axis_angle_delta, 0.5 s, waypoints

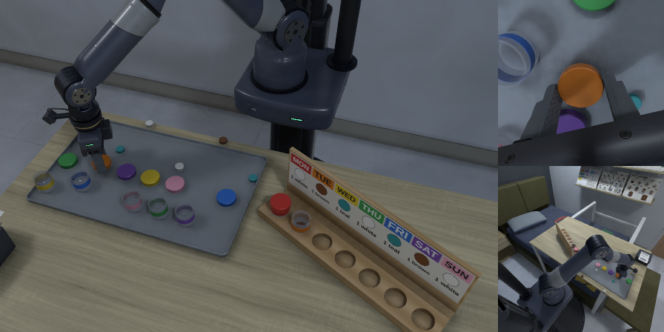R 496 -317 28, 1 0 -100, -85 -53 -1, 45. Base. Camera 1118 302 871, -63 -24 -74, -34 94 -1

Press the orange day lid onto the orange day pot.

position: 0.0 0.1 2.9; rotation: 0.60 0.80 -0.04 0.1; gripper: 3.7
base: 0.0 0.0 0.0
